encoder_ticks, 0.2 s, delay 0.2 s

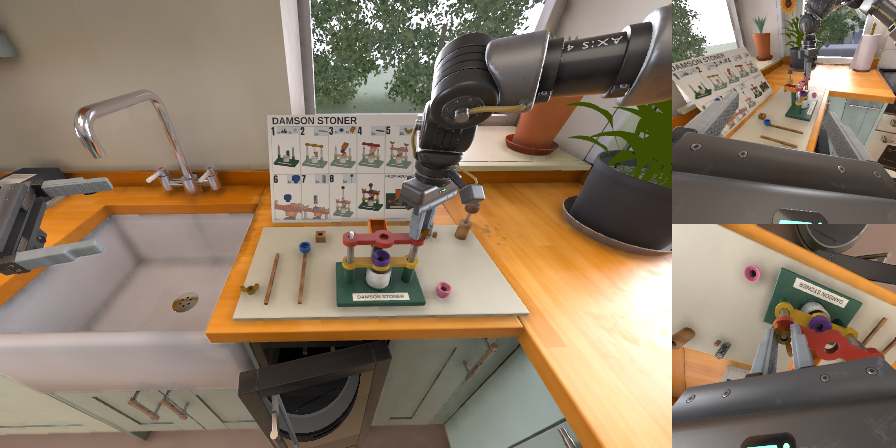R joints 129 19 -119 98 -71 34 131, 526 -179 187, -1 0 -100, -57 82 0, 18. L joints 19 61 32 122 -64 37 -111, 426 341 307, 40 -91 -7, -89 -37 -28, 110. Torso joints 848. Base. Camera 137 -2 510, 79 -1 -62, -1 -100 0
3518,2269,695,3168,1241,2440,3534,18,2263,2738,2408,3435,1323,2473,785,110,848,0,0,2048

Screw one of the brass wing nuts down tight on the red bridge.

3527,2266,679,3171,1259,2445,3547,53,2263,2738,2408,3436,1323,2473,786,110,848,0,0,2048
